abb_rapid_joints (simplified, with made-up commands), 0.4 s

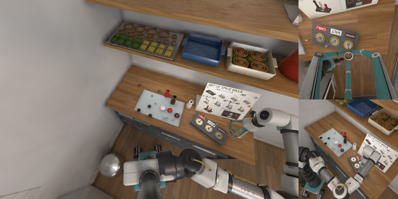R joints 76 125 -67 102 -80 98 -47, 185 -632 215, 0 0 -100, -89 -45 0, 28, tips 0 -19 199, 18 11 199, -18 11 199. Torso joints 364. Base. Camera 63 -19 1012, 48 -4 -87, -10 -100 -1
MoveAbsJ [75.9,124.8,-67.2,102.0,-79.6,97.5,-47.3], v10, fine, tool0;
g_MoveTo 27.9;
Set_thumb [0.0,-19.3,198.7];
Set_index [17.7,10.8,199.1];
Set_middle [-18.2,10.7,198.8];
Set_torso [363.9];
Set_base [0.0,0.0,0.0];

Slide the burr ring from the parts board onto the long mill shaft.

MoveAbsJ [77.4,124.8,-79.2,104.2,-82.8,86.9,-46.9], v200, fine, tool0;
g_MoveTo 13.4;
Set_thumb [0.0,-7.4,194.9];
Set_index [0.2,0.5,193.1];
Set_middle [-1.2,1.8,192.9];
Set_torso [363.0];
Set_base [-0.1,0.0,0.0];
